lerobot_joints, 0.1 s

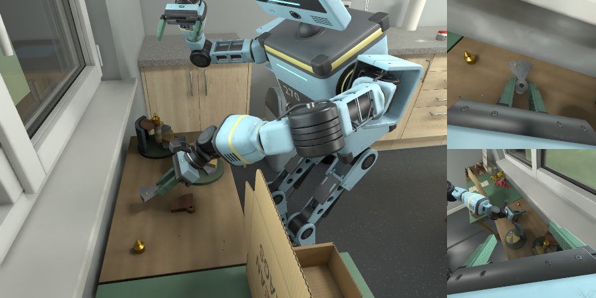R joints 98 45 -17 115 -87 94 6, 488 -208 407, 46 67 -58, 82 -57 0, 110. L joints 125 27 -120 99 -148 50 96, 658 106 69, 76 -13 -63, -17 -99 0, 25. Torso joints 389. Base. Camera 752 765 639, -34 -76 -56, -91 41 0
{"right_j1.pos": 97.9, "right_j2.pos": 44.8, "right_j3.pos": -17.3, "right_j4.pos": 114.6, "right_j5.pos": -86.6, "right_j6.pos": 94.0, "right_j7.pos": 6.4, "right_grip.pos": 100, "left_j1.pos": 125.2, "left_j2.pos": 26.6, "left_j3.pos": -120.3, "left_j4.pos": 98.5, "left_j5.pos": -148.0, "left_j6.pos": 50.4, "left_j7.pos": 95.7, "left_grip.pos": 23, "t1.pos": 388.8, "forward.pos": 0.0, "left.pos": 0.0, "turn_left.pos": 0.0}

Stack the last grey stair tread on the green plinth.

{"right_j1.pos": 97.0, "right_j2.pos": 45.0, "right_j3.pos": -17.2, "right_j4.pos": 114.8, "right_j5.pos": -86.7, "right_j6.pos": 93.6, "right_j7.pos": 6.2, "right_grip.pos": 100, "left_j1.pos": 127.3, "left_j2.pos": 29.6, "left_j3.pos": -121.7, "left_j4.pos": 102.2, "left_j5.pos": -148.7, "left_j6.pos": 42.9, "left_j7.pos": 90.6, "left_grip.pos": 0, "t1.pos": 392.5, "forward.pos": 0.0, "left.pos": 0.0, "turn_left.pos": 0.0}
